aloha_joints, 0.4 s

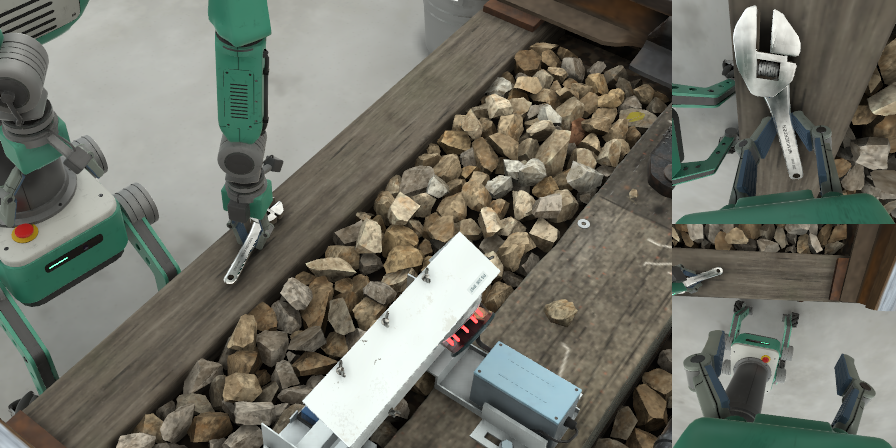R joints 150 -1 35 115 -24 -42 51, 392 -83 338, 0 0 -100, 0 -100 0, 116. L joints 109 -5 5 110 51 4 75, 398 231 18, 1 -1 -100, 87 49 0, 22. Torso joints 34. Camera 1327 -398 1290, -50 45 -74, 67 75 0
[1.901, -0.088, 0.088, 1.925, 0.883, 0.062, 1.310, 0.19, 2.622, -0.018, 0.617, 2.012, -0.428, -0.730, 0.885, 1.00, 0.034]

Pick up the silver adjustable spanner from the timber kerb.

[2.057, 0.249, 0.234, 2.102, 0.666, 0.219, 1.181, 0.00, 2.623, -0.017, 0.617, 2.013, -0.428, -0.729, 0.885, 1.00, 0.035]
